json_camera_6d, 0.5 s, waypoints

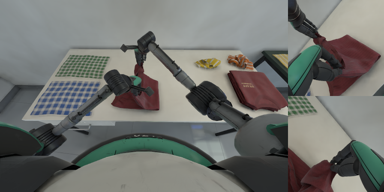R -33 -220 635, 0 52 86, -29 -82 50, 0, tips 15 39 125, 22 52 126, 2 51 126, -13 47 122, -27 49 109. L -38 -18 511, -1 53 85, -31 81 -50, 0, tips 17 -39 125, 22 -53 126, 8 -51 126, -13 -47 122, -28 -49 110. Base. Head 0 57. Camera 1418, 0 -52 -85
{"right": {"position": [-0.033, -0.220, 0.635], "rotation": [-0.958, 0.248, -0.146, -0.288, -0.818, 0.497], "gripper": 0.000, "thumb": [0.015, 0.039, 0.125], "index": [0.022, 0.052, 0.126], "middle": [0.002, 0.051, 0.126], "ring": [-0.013, 0.047, 0.122], "little": [-0.027, 0.049, 0.109]}, "left": {"position": [-0.038, -0.018, 0.511], "rotation": [0.951, 0.266, -0.159, -0.310, 0.807, -0.503], "gripper": 0.000, "thumb": [0.017, -0.039, 0.125], "index": [0.022, -0.053, 0.126], "middle": [0.008, -0.051, 0.126], "ring": [-0.013, -0.047, 0.122], "little": [-0.028, -0.049, 0.110]}, "base": [0.000, 0.000, 0.000], "head": [-0.001, 1.001]}

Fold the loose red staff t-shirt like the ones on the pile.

{"right": {"position": [-0.030, -0.221, 0.635], "rotation": [-0.960, 0.240, -0.144, -0.280, -0.821, 0.497], "gripper": 0.000, "thumb": [0.020, 0.077, 0.106], "index": [0.018, 0.029, 0.116], "middle": [0.005, 0.038, 0.119], "ring": [-0.012, 0.048, 0.122], "little": [-0.027, 0.049, 0.109]}, "left": {"position": [-0.037, -0.017, 0.511], "rotation": [0.953, 0.261, -0.152, -0.302, 0.808, -0.506], "gripper": 0.000, "thumb": [0.020, -0.076, 0.105], "index": [0.019, -0.031, 0.116], "middle": [0.005, -0.040, 0.120], "ring": [-0.013, -0.047, 0.122], "little": [-0.028, -0.049, 0.110]}, "base": [0.001, 0.028, 0.000], "head": [-0.001, 1.000]}
